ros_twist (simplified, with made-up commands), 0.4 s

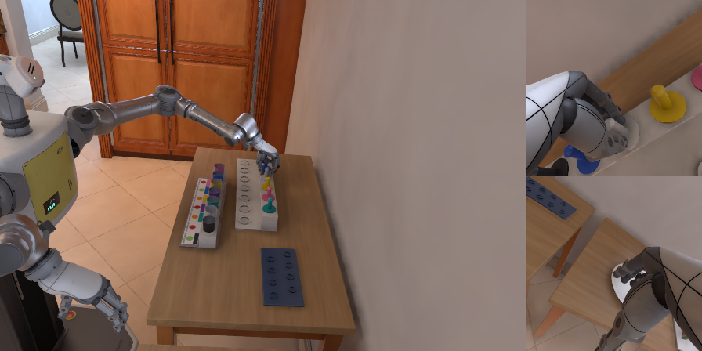R 406 -387 226, 0 0 -100, 100 0 0, 104, tips 9 -10 133, 25 112 135, 7 113 135, -11 113 131. L 738 487 97, 0 0 -100, -99 -10 0, 15, tips 16 -33 134, 26 -62 136, 7 -65 135, -11 -43 71. Base. Camera 728 -884 908, 0 86 -52, 99 6 10

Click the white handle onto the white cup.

right_twist: {linear: {x: 0.000, y: 0.000, z: 0.000}, angular: {x: 0.00, y: 0.00, z: 0.00}}
right_gripper: {position: 0.104}
right_thumb: {thumb_x: 0.000, thumb_y: 0.000, thumb_z: 0.000}
right_index: {index_x: 0.000, index_y: 0.000, index_z: 0.000}
right_middle: {middle_x: 0.000, middle_y: 0.000, middle_z: 0.000}
right_ring: {ring_x: 0.000, ring_y: 0.000, ring_z: 0.000}
left_twist: {linear: {x: -0.001, y: -0.001, z: 0.021}, angular: {x: 0.00, y: 0.00, z: 0.00}}
left_gripper: {position: 0.007}
left_thumb: {thumb_x: -0.001, thumb_y: -0.006, thumb_z: 0.002}
left_index: {index_x: -0.002, index_y: -0.004, index_z: -0.002}
left_middle: {middle_x: 0.000, middle_y: 0.015, middle_z: 0.002}
left_ring: {ring_x: 0.000, ring_y: 0.000, ring_z: 0.000}
cmd_vel: {linear: {x: 0.000, y: 0.000}, angular: {z: 0.000}}
